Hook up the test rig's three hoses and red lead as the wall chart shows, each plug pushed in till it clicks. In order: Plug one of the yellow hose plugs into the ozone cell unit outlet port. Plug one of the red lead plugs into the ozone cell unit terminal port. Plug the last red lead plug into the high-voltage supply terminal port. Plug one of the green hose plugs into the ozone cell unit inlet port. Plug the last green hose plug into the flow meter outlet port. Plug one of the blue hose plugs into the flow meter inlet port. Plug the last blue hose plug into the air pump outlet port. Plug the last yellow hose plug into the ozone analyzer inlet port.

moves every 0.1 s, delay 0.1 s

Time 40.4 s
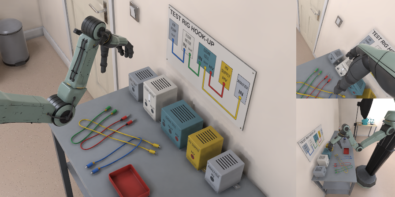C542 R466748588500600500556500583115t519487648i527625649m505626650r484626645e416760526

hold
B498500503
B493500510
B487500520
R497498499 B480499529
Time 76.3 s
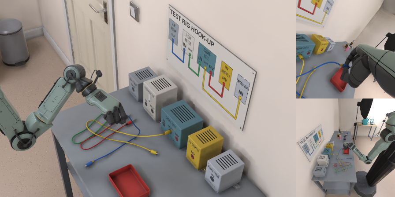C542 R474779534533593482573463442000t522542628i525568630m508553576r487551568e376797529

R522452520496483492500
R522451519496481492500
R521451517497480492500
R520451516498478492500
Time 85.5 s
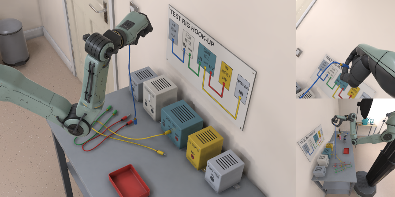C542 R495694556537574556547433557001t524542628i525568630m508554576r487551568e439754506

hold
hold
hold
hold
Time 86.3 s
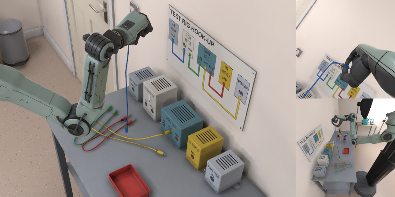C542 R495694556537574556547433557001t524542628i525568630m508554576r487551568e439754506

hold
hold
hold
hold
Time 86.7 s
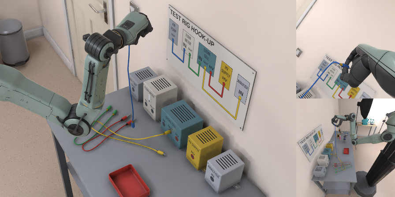C542 R495694556537574556547433557001t524542628i525568630m508554576r487551568e439754506

hold
hold
hold
hold
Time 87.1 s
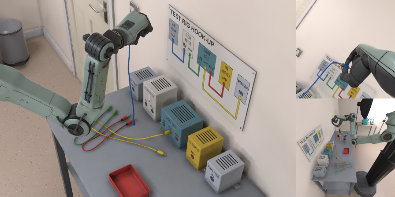C542 R495694556537574556547433557001t524542628i525568630m508554576r487551568e439754506

hold
hold
hold
hold
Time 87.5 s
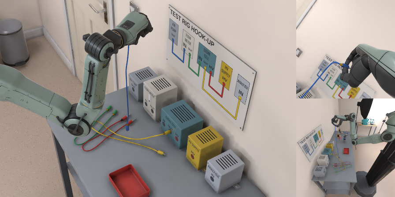C542 R495694556537574556547433557001t524542628i525568630m508554576r487551568e439754506

hold
hold
hold
hold
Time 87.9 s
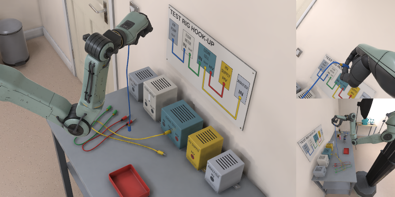C542 R495694556537574556547433557001t524542628i525568630m508554576r487551568e439754506

hold
hold
hold
hold
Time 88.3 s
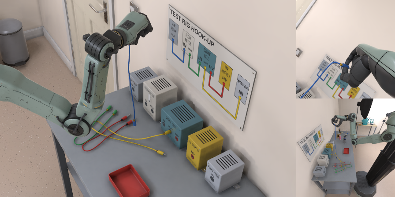C542 R495694556537574556547433557001t524542628i525568630m508554576r487551568e439754506

hold
Rt500520489i504480487
hold
hold
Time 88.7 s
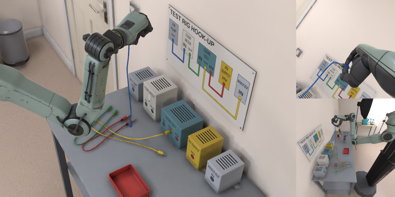C542 R495694556537574556547433557001t523542628i525568630m508554576r487551568e439754506

hold
hold
hold
hold
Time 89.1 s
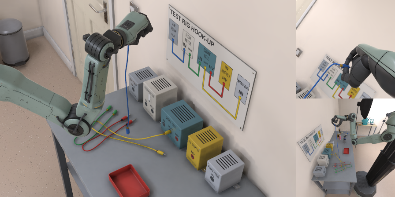C542 R495694556537574556547433557000t521542628i525568630m508554576r487551568e439754506

hold
hold
hold
hold
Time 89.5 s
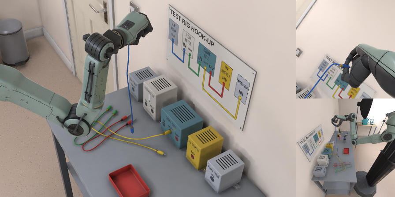C542 R495694556537574556547433557000t521542628i525568630m508554576r487551568e439754507

hold
Rt504520489
hold
R498500502500499500500
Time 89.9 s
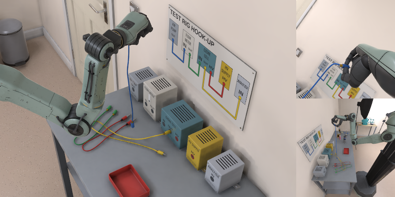C542 R495694556537574556547433557000t522542628i525568630m508554576r487551568e439754507

R494500504500498500500
R490500508500496500500
R485500513500493500500
R479500518501491500500
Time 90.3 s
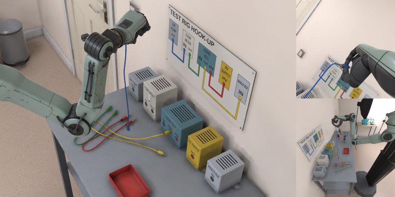C542 R491694559534574558543433560000t522542628i525568630m508554576r487551568e439754508

R473501522501489500500
R468501526501486500500
R463501531501484500500
R459501534501482500500
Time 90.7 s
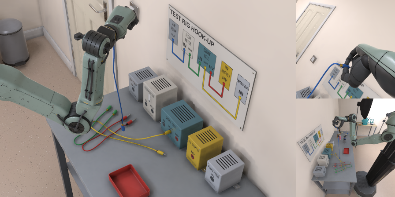C542 R479694569524573564532432566000t522542628i525568630m508554576r487551568e438756511

R458501535501481500500
R457500535501481500500
R457500536502481500500
R457503534502481500500
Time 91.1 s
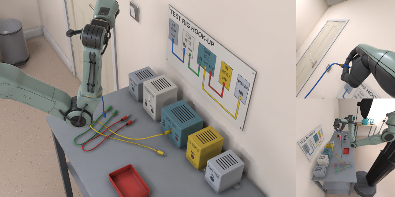C542 R458694587504572570510430571000t522542628i525568630m508554576r487551568e437758523

R455506531501480501500
R454512523501480501500
R455522510501481500500
R458531497501482501500
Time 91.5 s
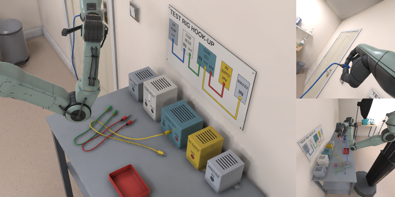C542 R440699597486571569492430571000t522542628i525568630m508554576r487551568e434761531

R465537486501486501500t505520489
R476542478500491501500
R490545472499498500500
R503546470499504500500
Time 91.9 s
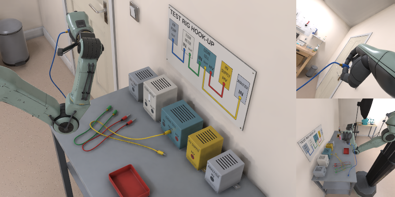C542 R426715590475570566481429568001t523542628i525568630m508554576r487551568e421775529

R512545468499509501500
R517543468499511501500
R518543468498512500500
R518543469498512500500
